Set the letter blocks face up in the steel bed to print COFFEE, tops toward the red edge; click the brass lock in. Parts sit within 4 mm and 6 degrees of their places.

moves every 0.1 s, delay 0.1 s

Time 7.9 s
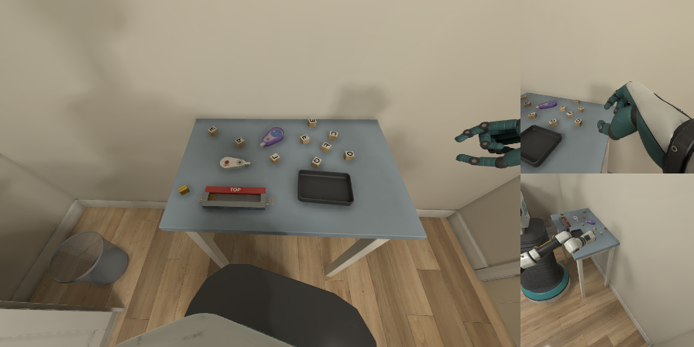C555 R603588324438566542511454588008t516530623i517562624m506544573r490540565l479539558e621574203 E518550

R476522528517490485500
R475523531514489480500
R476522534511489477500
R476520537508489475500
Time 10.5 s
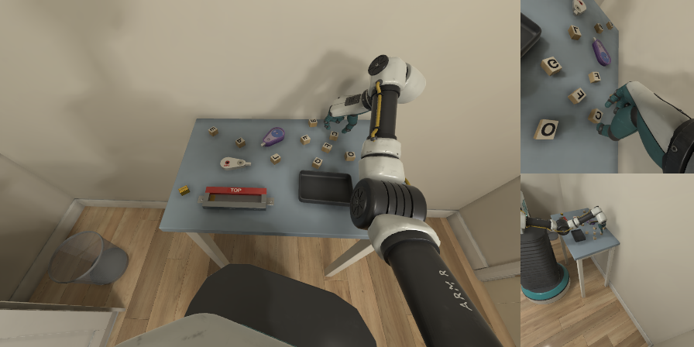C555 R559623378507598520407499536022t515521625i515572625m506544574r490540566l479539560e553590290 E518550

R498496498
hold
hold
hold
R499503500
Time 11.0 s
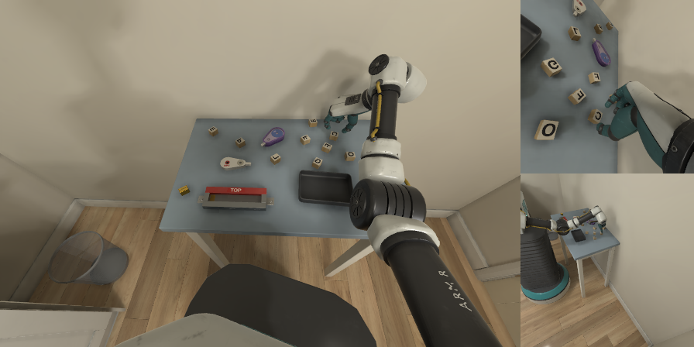C555 R559622378507598520407499536022t515521625i515572625m506544574r490540566l479539560e553590290 E518550

R499508500
R499510499
R498509499
R498507499
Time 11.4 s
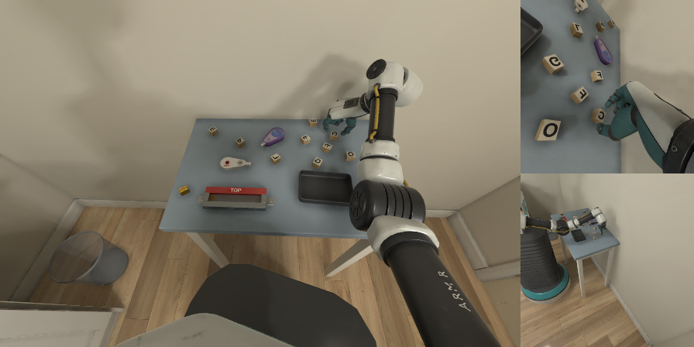C555 R559626378507598520407499536022t515521625i515572625m506544574r490540566l479539560e553591290 E518550

R499504499
R499501499
hold
hold
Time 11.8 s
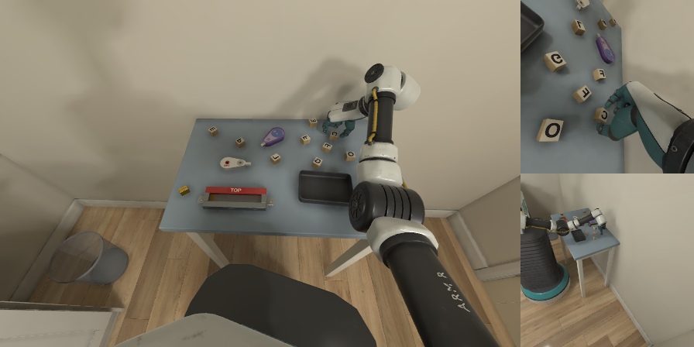C555 R558628378507598520407499536022t515521625i515572625m506544574r490540566l479539560e553592290 E518550

hold
Rt501507500i500495500
R499499499
Rt500507500i500495500
Rt500504500i500495500
Rt500504499i500495499r500500499l500500499
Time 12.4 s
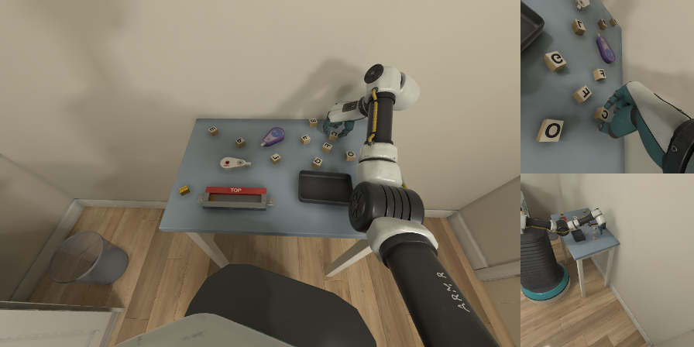C555 R558628378507598520407499536014t515527625i515568626m506544574r490540566l479539560e553592289 E518550

Rt501509497i501490497m500500497r500500497l500500498
Rt501515496i502486496l501500497
R499497499t501514496m500500497r500500497
R499488499t501514496m500500497r500500497l501501497
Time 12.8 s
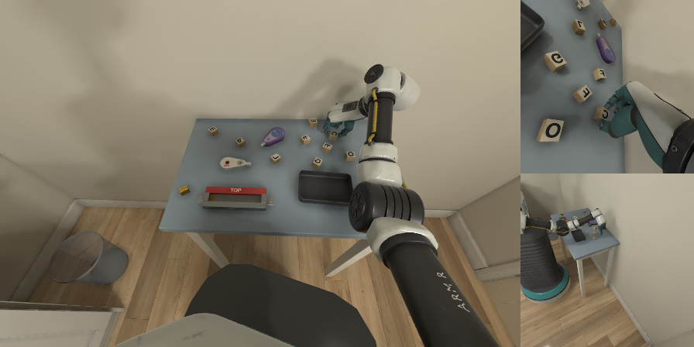C555 R558628378507598520407499536010t515529624i516565625m506544572r490540564l479539557e553592289 E518550

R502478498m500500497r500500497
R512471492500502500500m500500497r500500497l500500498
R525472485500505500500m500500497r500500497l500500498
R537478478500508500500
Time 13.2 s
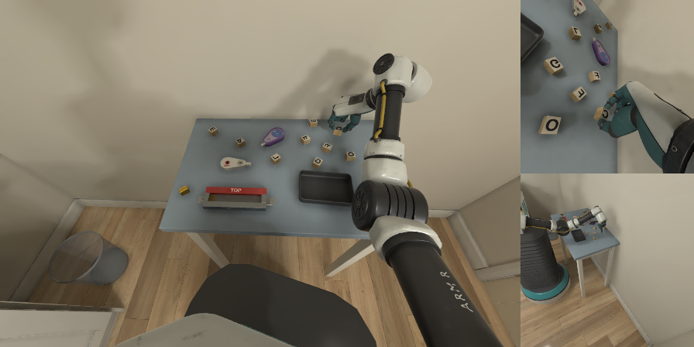C555 R562620376507598520407499538010t515530624i516566625m506544568r490540560l479540554e554591290 E518550

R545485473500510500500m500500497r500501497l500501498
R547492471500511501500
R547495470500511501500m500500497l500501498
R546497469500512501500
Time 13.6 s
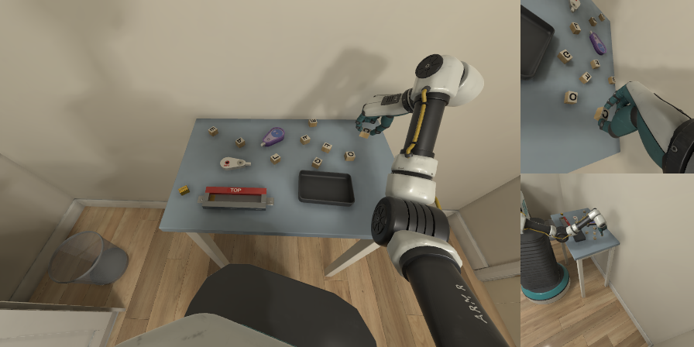C555 R580615366509598519414498551010t515530624i516566625m506544565r490541557l478541552e564597284 E518550

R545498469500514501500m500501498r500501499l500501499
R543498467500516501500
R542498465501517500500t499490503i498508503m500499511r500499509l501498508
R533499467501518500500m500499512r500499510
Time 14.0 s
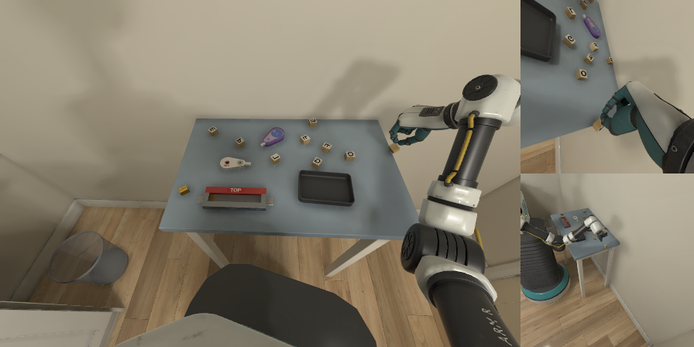C555 R599615353512598517426497567000t516541621i517554622m506545563r490541556l478542551e577604273 E518550

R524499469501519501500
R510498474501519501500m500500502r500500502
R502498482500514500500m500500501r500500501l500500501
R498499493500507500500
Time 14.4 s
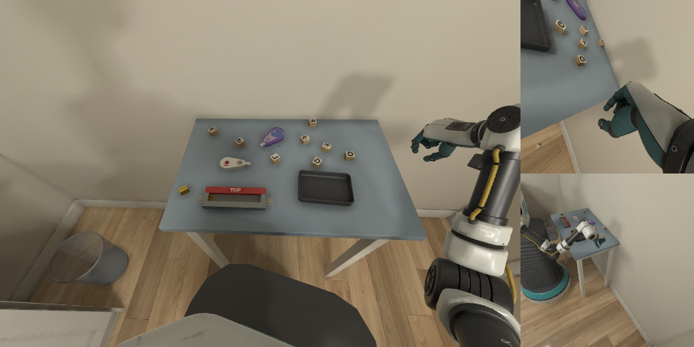C555 R608615342515598516446495584009t515530624i515563626m506543574r490540566l479539559e586611258 E518550

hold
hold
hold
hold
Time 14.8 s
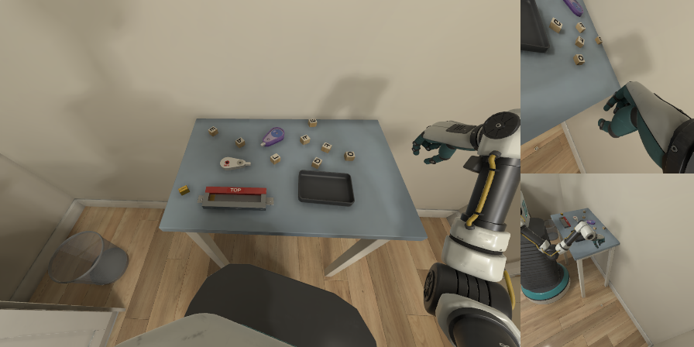C555 R608615341515598515449495586009t515529624i515563626m506543574r490540566l479539560e586613256 E518550

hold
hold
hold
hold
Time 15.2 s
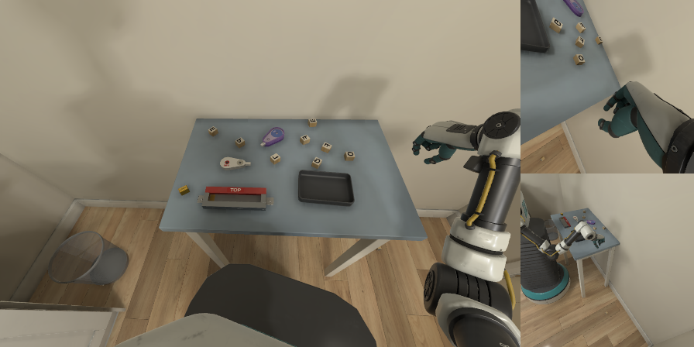C555 R608615341515598515449495586009t515529624i515563626m506543574r490540566l479539560e586613256 E518550

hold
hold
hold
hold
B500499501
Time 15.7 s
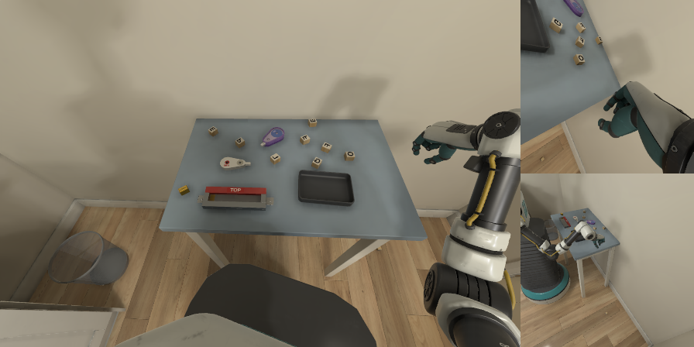C555 R608615341515598515448495586009t515529624i515563626m506543574r490540566l479539560e586613256 E518550

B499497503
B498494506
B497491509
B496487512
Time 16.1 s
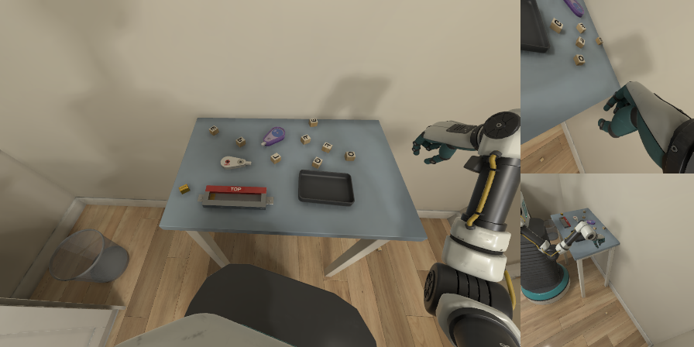C555 R608615341515598515448495586009t515529624i515563626m506543574r490540566l479539560e586612256 E518550

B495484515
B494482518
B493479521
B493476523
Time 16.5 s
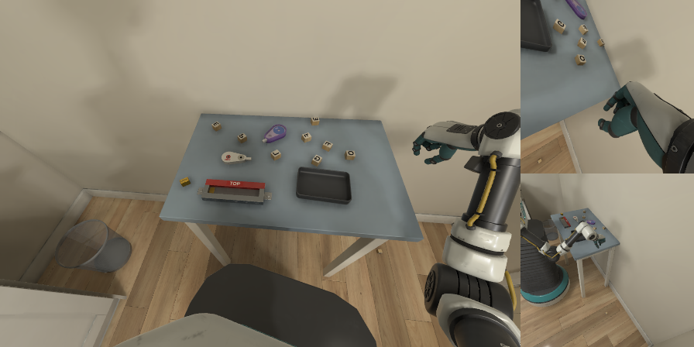C555 R608615341515598515449495586009t515529624i515563626m506543574r490540566l479539560e585612256 E518550

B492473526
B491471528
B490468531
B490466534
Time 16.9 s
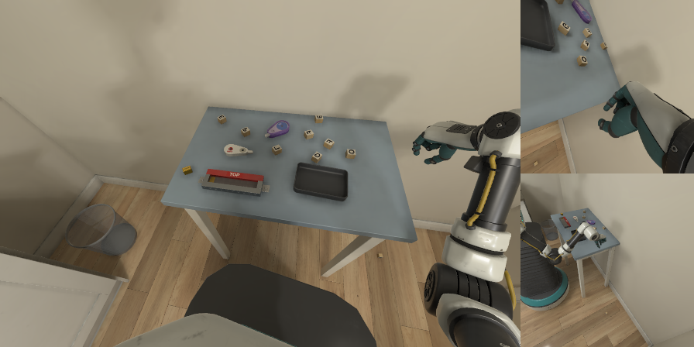C555 R608615341515598515448495586009t515529624i515563626m506543574r490540566l479539560e585612256 E518550

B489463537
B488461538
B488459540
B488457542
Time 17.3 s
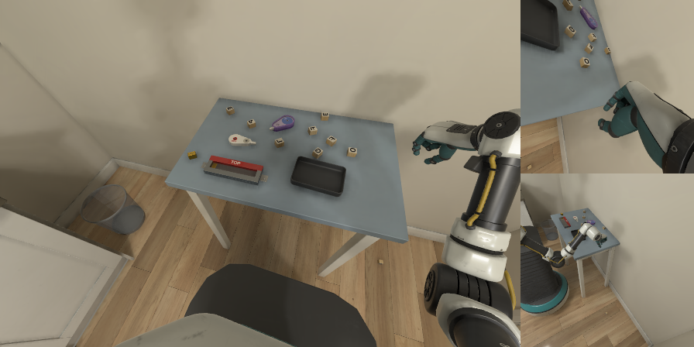C555 R608615341515598515448495586009t515529624i515563626m506543574r490540566l479539560e585612256 E518550

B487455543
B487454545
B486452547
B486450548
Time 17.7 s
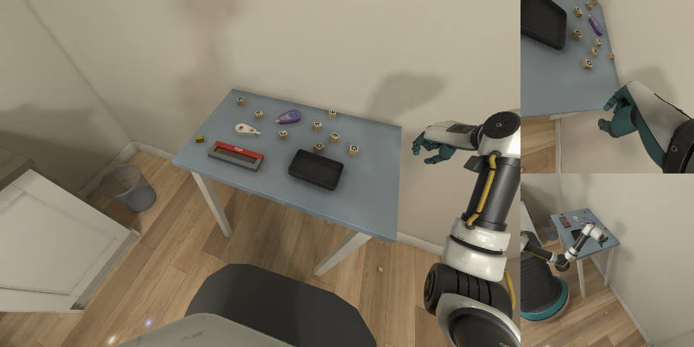C555 R608615341515598515448495586009t515529624i515563626m506543574r490540566l479539560e584612257 E518550

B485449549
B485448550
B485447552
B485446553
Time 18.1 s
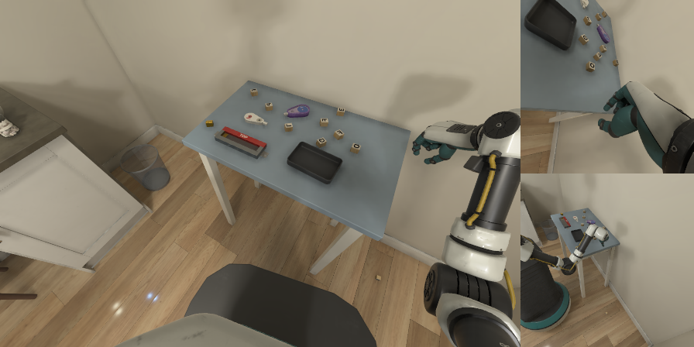C555 R608615341515598515448495586009t515529624i515564626m506543574r490540566l479539560e584612257 E518550

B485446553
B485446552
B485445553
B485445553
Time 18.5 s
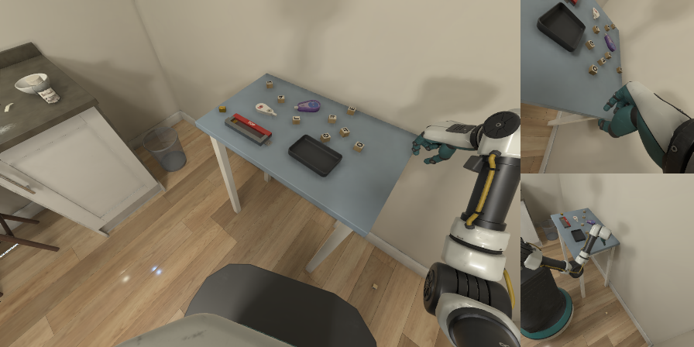C555 R608615341515598515448495586009t515529624i515564626m506543574r490540566l479539560e584612257 E518550

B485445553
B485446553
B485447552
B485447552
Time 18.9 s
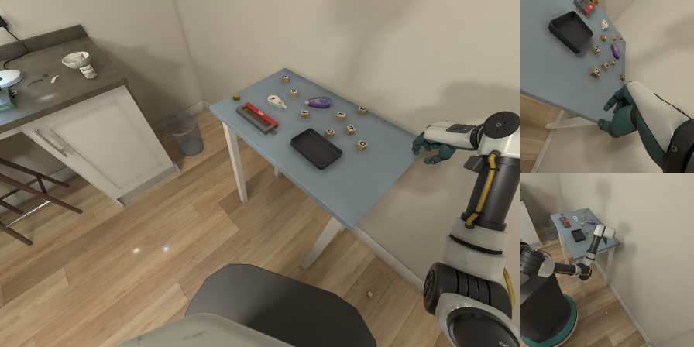C555 R608615341515598515448495586009t515529624i515564626m506543574r490540566l479539560e584612257 E518550

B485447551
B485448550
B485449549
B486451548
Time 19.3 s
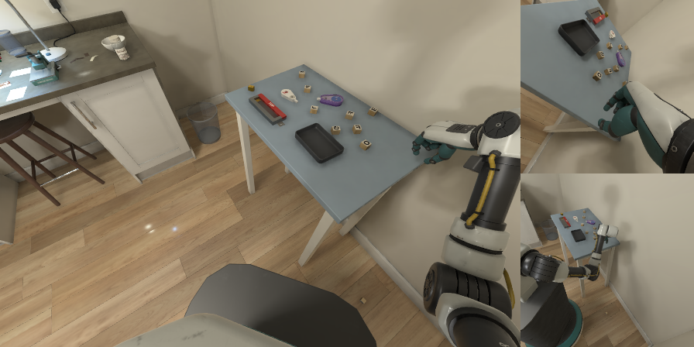C555 R608615341515598515448495586009t515529624i515564626m506543574r490540566l479539560e584612257 E518550

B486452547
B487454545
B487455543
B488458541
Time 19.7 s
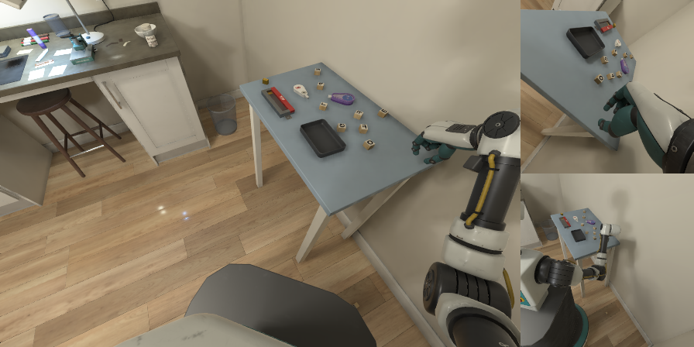C555 R608615341515598515448495586009t515529624i515564626m506543574r490540566l479539560e584613257 E518550

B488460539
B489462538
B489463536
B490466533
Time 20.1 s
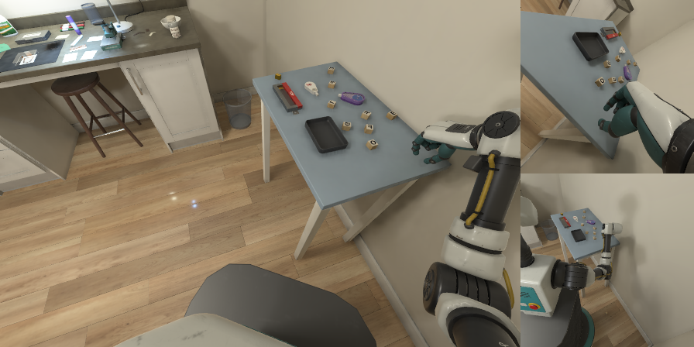C555 R608615341515598515448495586009t515529624i515564626m506543574r490540566l479539560e584613257 E518550

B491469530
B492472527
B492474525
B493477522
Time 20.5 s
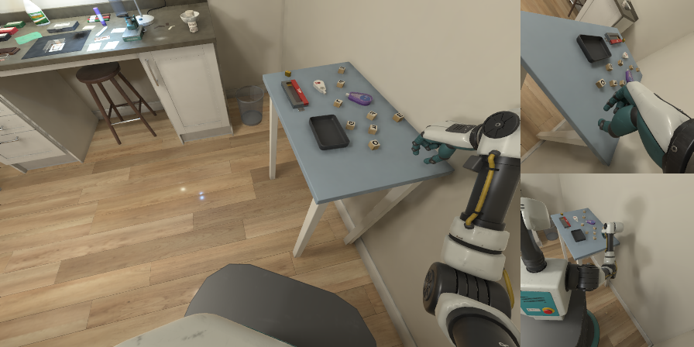C555 R608615341515598515448495586009t515529624i515564626m506543574r490540566l479539560e584613257 E518550

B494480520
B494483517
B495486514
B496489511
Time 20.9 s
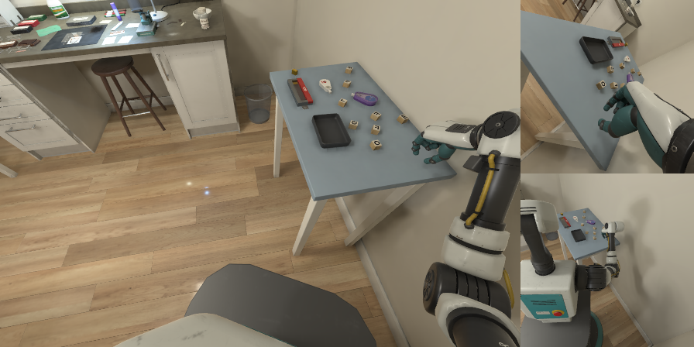C555 R608615341515598515448495586009t515529624i515564626m506543574r490540566l479539560e585613257 E518550

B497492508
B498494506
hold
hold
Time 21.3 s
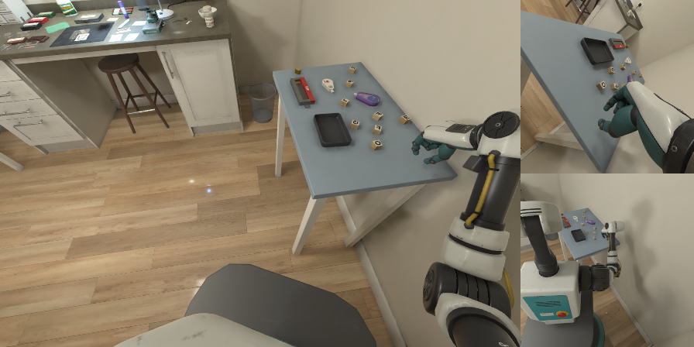C555 R608615341515598515448495586009t515529624i515564626m506543574r490540566l479539560e585613257 E518550

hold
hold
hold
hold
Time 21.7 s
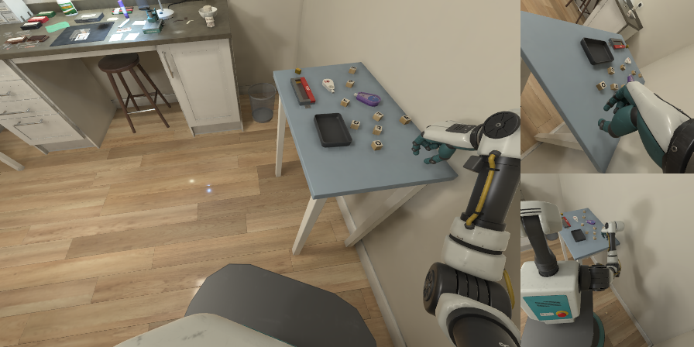C555 R608615341515598515448495586009t515529624i515564626m506543574r490540566l479539560e586613256 E518550

R502497490499503500500t500491500i500509500
R505495479499506500500
R506496466498510500500t500493500
R504500457496513501500
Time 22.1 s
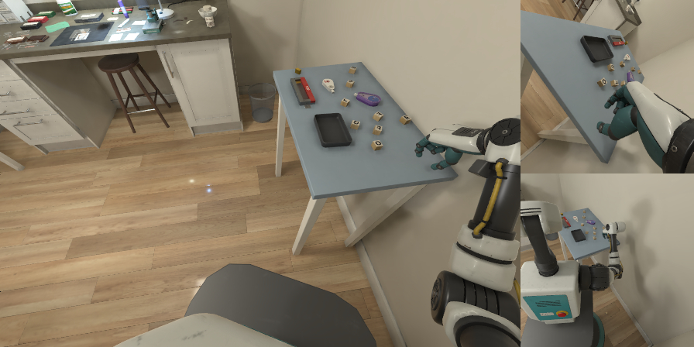C555 R610614336516598513453496588020t515522624i515571626m506543574r490540566l479539560e588613253 E518550

R499509452495516502500
R493519452495517502500
R489531457496518503500
R488539464498519503500
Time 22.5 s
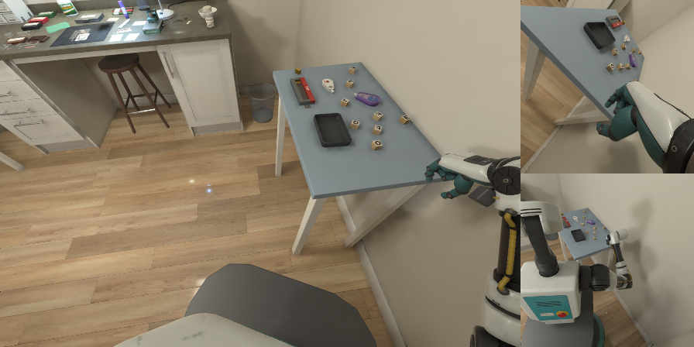C555 R609620317516599503474501597022t515521624i515572626m506543574r490540566l479539560e595616232 E518550

R490546471500519503500
R492549475502519503500
R495551477503519503500
R497551476504519501500
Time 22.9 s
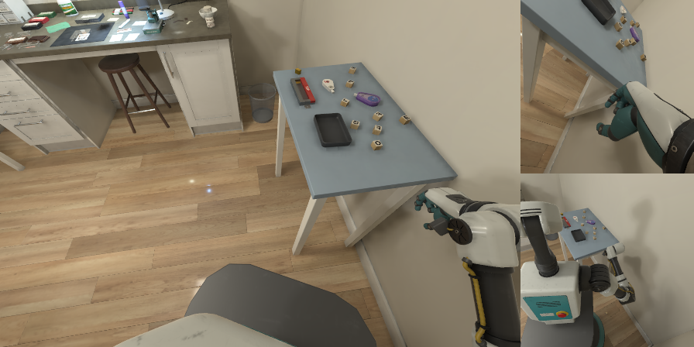C555 R606639305511599500501499600022t515521624i515572626m506543574r490540566l479539560e590622211 E518550

R499551475504519500500
R499551474504519499500
R499550473503518499500
R498549471503518498500
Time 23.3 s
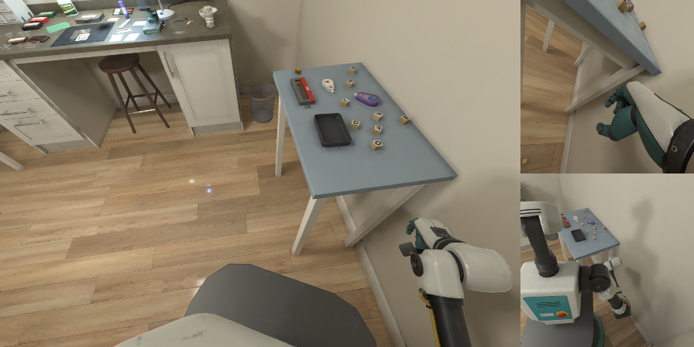C555 R606661295511599503528494596022t515521624i515572626m506543574r490540566l479539560e575627196 E518550

R496548471503518499500
R495549471504518501500
R495549474504519502500
R495550475502519504500
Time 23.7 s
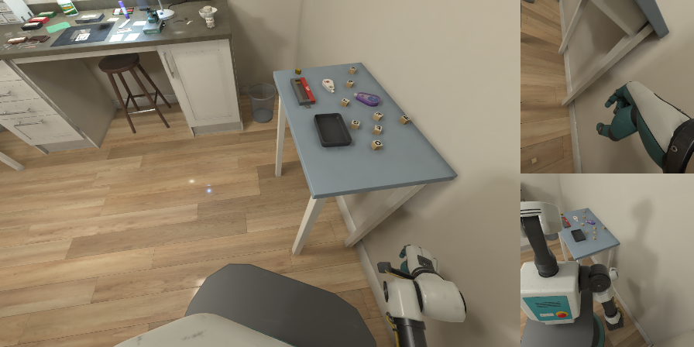C555 R605681283512599505551490585022t515521624i515572626m506543574r490540566l479539560e559629187 E518550

R495551476501518506500
R497550477500517507500
R498544479498515506500
R498536482497513505500
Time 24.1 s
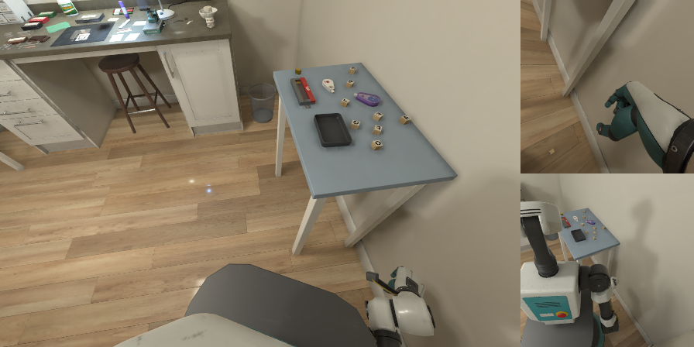C555 R603702274504600504571494570022t515521624i515572626m506543574r490540566l479539560e551630185 E518550

R498526486497509503500
R498517490498506502500
R499508495
hold
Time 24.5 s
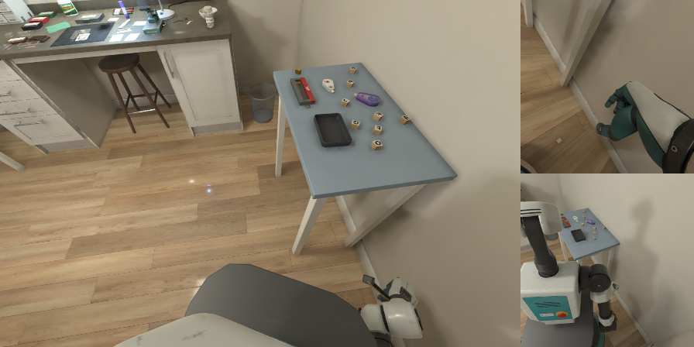C555 R602712268500600500579500561022t515521624i515572626m506543574r490540566l479539560e549631188 E518550

hold
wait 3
R500499501
R500499502
hold
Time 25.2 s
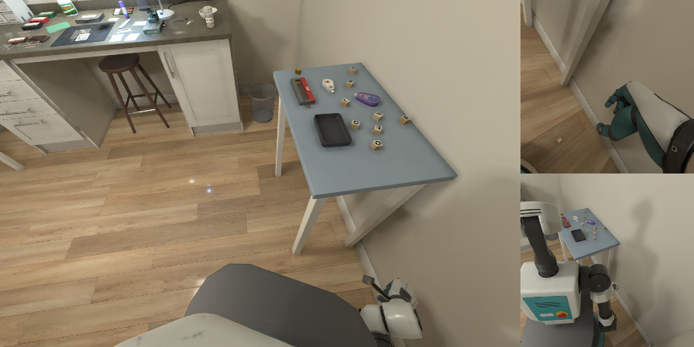C555 R603713268500600500579500561022t515521624i515572626m506543574r490540566l479539560e549632188 E518550

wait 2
R499500500
R499503499e500504500
R499509499e501509500
R499514499e501515499
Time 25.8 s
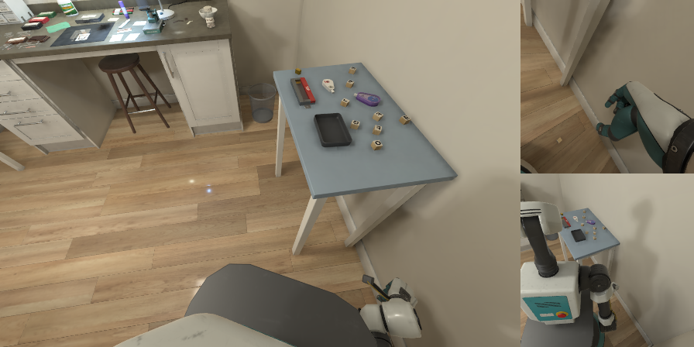C555 R603713268500600500579500561022t515521624i515572626m506543574r490540566l479539560e549632188 E518550

R500518500499500500500e502519500
R500522500e502521501
R499526500e501522502
R499525499e501522501
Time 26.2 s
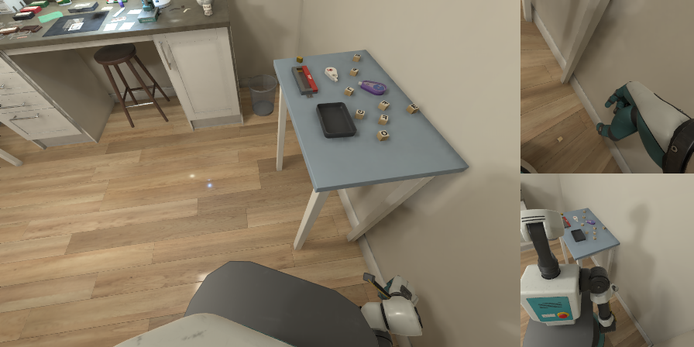C557 R601713264500600499579501561022t515521624i515572626m506543574r490540566l479539560e548630185 E518550

R499524499e501522500
R500521500e502521500
R499520500e502521500
R499519500500500500500e502521500
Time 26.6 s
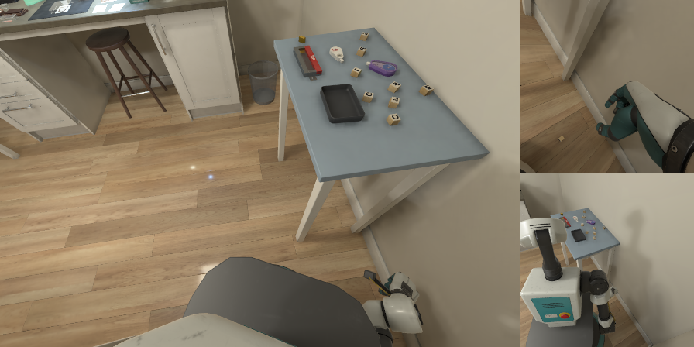C559 R600713259500600499579501561022t515521624i515572626m506543574r490540566l479539560e547629180 E518550

R499519500e502521499
R500520500e502521500
R500521500e502521500
R500519500e502521500
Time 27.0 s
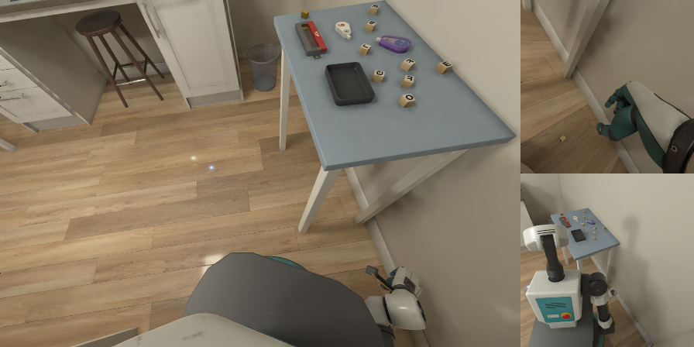C562 R598710253500600499579501561022t515521624i515572626m506543574r490540566l479539560e546626175 E518550

R499520500e502521500
R499520499e502521499
R500521500e503522500
R500519500e503521499
